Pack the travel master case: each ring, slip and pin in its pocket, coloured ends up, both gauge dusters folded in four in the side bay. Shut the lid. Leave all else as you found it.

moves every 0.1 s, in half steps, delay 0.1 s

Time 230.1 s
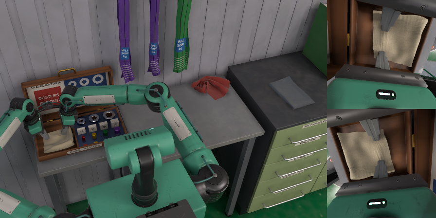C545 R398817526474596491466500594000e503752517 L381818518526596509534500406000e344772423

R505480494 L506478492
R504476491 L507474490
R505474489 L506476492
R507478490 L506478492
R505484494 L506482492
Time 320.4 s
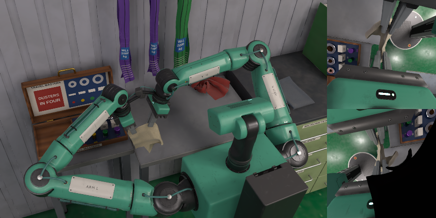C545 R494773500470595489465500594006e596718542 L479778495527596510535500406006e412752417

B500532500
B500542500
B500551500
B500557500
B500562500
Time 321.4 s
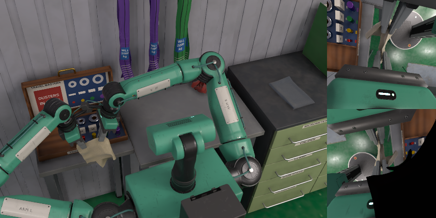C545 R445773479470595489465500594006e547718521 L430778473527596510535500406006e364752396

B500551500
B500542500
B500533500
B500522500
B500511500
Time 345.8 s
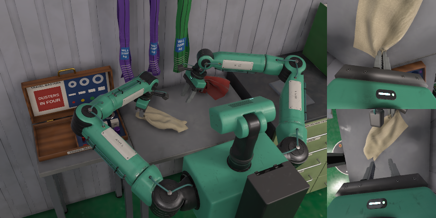C545 R533793561466593485460500592040e645747559 L483817556487599504472500404002e439747478

R501498498 L501510498500500500522
L501508498
L499504497500500500535
R501498498 L499496497
L501492498
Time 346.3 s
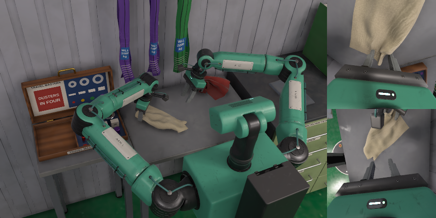C545 R534793561466593485460500592040e645747559 L483819556487599504472500404041e439747479

hold
L501496498
hold
hold
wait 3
R502500496501504498500 L501494498
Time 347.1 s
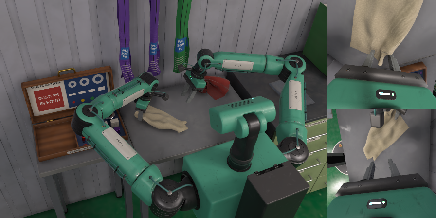C545 R534793561466593485460500592040e645747559 L483819556487599504472500404041e439747479

R502502492501508498500 L501490498500502500500
R501504487502514496500e497484497 L501484498501502503500
R503506484501522494500 L503478499501504503500
R502506481502528492500 L503472499501504503500
R503510479501530489500 L504472502501506503500
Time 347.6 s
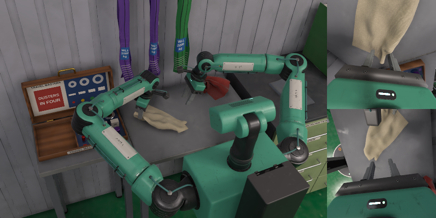C545 R534794558468594490473501596040e645744558 L484815556486599505470500405041e439745478

R503510479501530489500 L505476504502506505500
R503510479502530492500 L504478506502506505500
R504508478502530492500 L507484510502508505500
R504508478501530489500 L508490512502508505500
R504510478501530489500 L508494512502508505500
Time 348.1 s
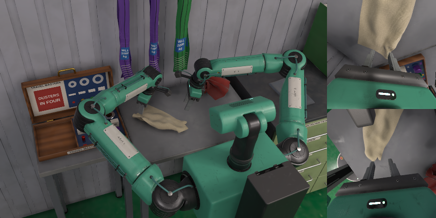C545 R535797553474597499501502600040e642738557 L485810559482598507464500407041e441743479

R505510480502530490500 L505496513503508503500
R503510479500530491500 L507498514505508504500
R498510479500530491500e469478495 L508498512504508506500
R496514480498530490500 L508498512502508505500
R492516479496530489500 L507496514502508505500
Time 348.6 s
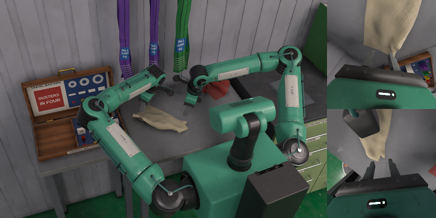C545 R535800548484599505529500596040e636732555 L487809563478597511457500410041e444742482

R489516482496530489500 L507498514502508505500
R489516482496530489500 L508498512502508505500
R489518482495530491500 L508498512505508504500
R487518481493530490500 L507500514505508504500e515498511
R489516482495528491500 L507506510501506503500
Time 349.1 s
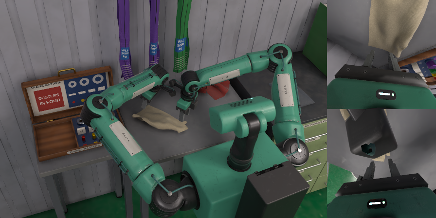C545 R532806543494600503555501583040e625730555 L488809567474595515450500413041e447742485

R490512484497522492500 L506508507500504500500
R493506490498514495500 L504504502500502500500
hold
hold
L501498498
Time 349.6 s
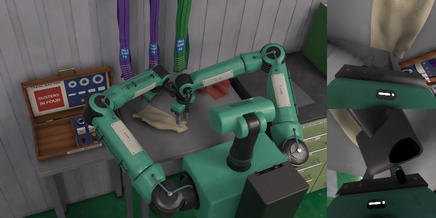C545 R530808540500600501566500575040e618729554 L489810568474595516448500415041e449742486

hold
hold
R501502498501500503500 L500502500
R502506496504502506500 L502506501499502497500
R501514498507504508500e507494499 L505512504496504494500
R501520498510508511500 L506518505495504491500
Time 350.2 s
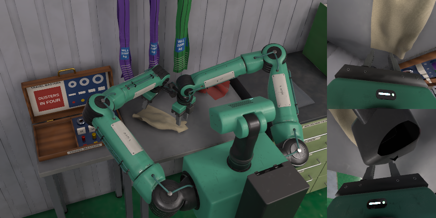C545 R530809540497600503567500574040e619729554 L489812569475596515447500415041e449742486

R501530498510508511500 L505528504495504491500
R501536498509506509500 L503532503496504494500
R501530498 L502526501
R501520498 L503516499
R501510498502500501500
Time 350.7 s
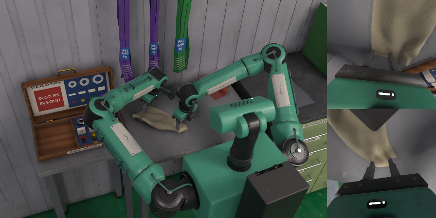C545 R530817541490599510571500571040e620730554 L490819570481597513445500417041e448748488

hold
hold
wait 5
R501502498 L501502498
R501508498 L501508498
R501512498 L501512498
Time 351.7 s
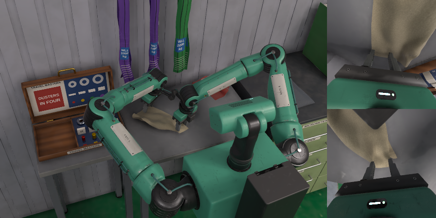C545 R530819541490599511571500571040e619730555 L490819570481597513445500417041e448749488

R501512498 L501510498
R501508498500500500497 L501510498500500500497
R500506500500500500496 L501508498501500498496
R500504500500500500508 L501506498
L501504498
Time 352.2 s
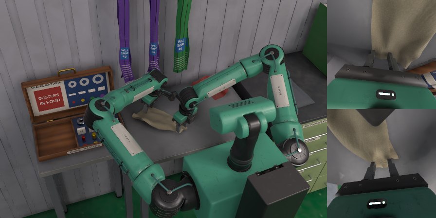C545 R529821540490599511571500571036e619732555 L490821570481597513445500417037e448749488

hold
hold
R500502500500500500490 L503504499500500500490
R500502500500500500490 L503502499500500500490
R502500501500500500490 L501502498500500500490
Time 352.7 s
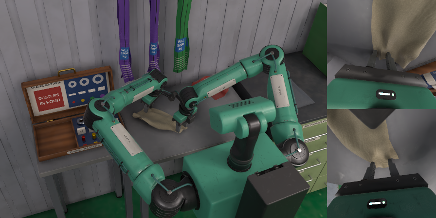C545 R529821540489599510571500571038e619732555 L490821570481597513445500417027e448750488

R503502499 L501502498500500500490
R501502498 L501504498500500500491
L501502498500500500491
R500502500503500499490 L499502497500500500495
R500502500503500499490
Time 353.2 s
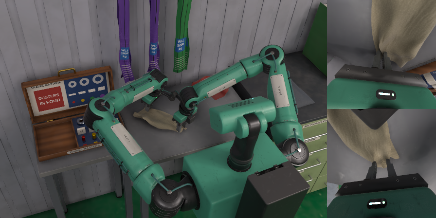C545 R529821540489599510571500571028e619732555 L490820570481597513445500417002e448749489

R501502498500500500490
R503502499500500500491 L501504498
R503502499500500500492
R502502501500500500495
R500502500
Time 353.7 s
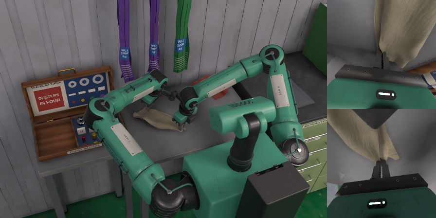C545 R529821540489599510571500571002e619732555 L490821570481597513445500417002e448749488

hold
R501502498
L501502498
hold
hold
hold
hold
L501504498
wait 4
L501502498
R501504498
hold
R501502498
L499504497
hold
hold
L501502498
hold
L500504500
hold
L501502498
hold
R500504500
L499504497
R501502498
hold
L501502498
hold
hold
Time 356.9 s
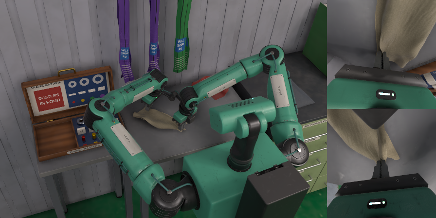C545 R529821540489599510571500571002e619732555 L490821570481597513445500417002e448750488

L499504497
hold
L501502498
hold
hold
L499504497
hold
hold
L501502498
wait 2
R501496498501498498500 L500494496
R502486496501494498500 L499482493500502500500
R502468492500488500500 L501462489501504498500
R503450488499482502500 L501444483501506498500
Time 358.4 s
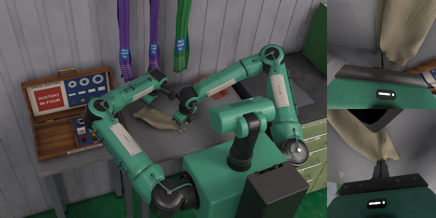C545 R529819540490599510568499573002e619731555 L490818569481597513444500417002e448749488

R505440485500480500500 L502432477
R504436482500482500500 L498430471498500499500e492464479
R502434477498486499500 L496432465496498498500
R502434472499490497500 L496434461496496498500
R503436470499492497500 L497434459499492497500
